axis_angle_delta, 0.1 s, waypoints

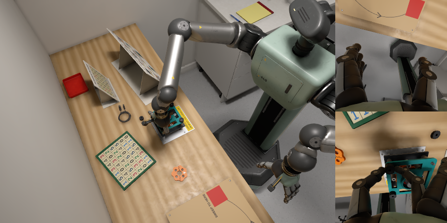R 595 -229 119, -1 -5 -100, -17 -98 5, 19, tips 0 -22 145, 23 103 128, 0 14 147, -23 103 129. L 440 282 276, 0 0 -100, 0 -100 0, 126, tips 0 76 145, 23 -74 147, 0 -74 147, -23 -74 147. Base. Camera 887 263 1222, -29 -43 -86, -80 60 -4

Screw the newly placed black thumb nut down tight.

right position: 0.0 0.0 0.0; rotation: -0.01 0.00 -1.00 42.6; gripper: 0.3; thumb: 0.0 1.0 -0.3; index: 0.0 0.0 0.0; middle: 0.0 -1.6 -0.6; ring: 0.0 0.1 -0.1
left position: 0.0 0.0 0.0; rotation: 0.93 0.30 0.21 0.3
base: 0.0 0.0 0.0
